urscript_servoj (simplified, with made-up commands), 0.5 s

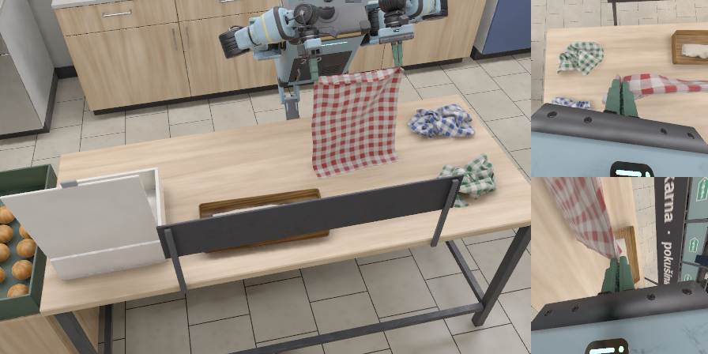R joints 148 33 -77 90 83 -98 -34, 586 -172 403, 60 1 -80, 80 -1 60, 3. L joints 156 25 -87 82 89 -93 42, 594 122 417, 60 0 -80, -21 -97 -16, 2. Torso joints 364. Base. Camera 1966 -582 1386, -69 11 -71, 19 98 -3
right: servoj([2.5873, 0.5744, -1.3406, 1.5749, 1.4419, -1.7103, -0.5868])
right: rq_move(249)
left: servoj([2.7246, 0.4339, -1.5189, 1.4384, 1.5550, -1.6163, 0.7397])
left: rq_move(249)
set_torso([0.364])
set_base([0.000, 0.000, 0.0000])

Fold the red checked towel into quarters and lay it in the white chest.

right: servoj([2.5306, 0.6814, -1.3467, 1.8650, 1.5538, -1.7476, -0.3916])
right: rq_move(241)
left: servoj([2.6863, 0.5385, -1.5242, 1.7407, 1.6453, -1.6467, 0.9393])
left: rq_move(255)
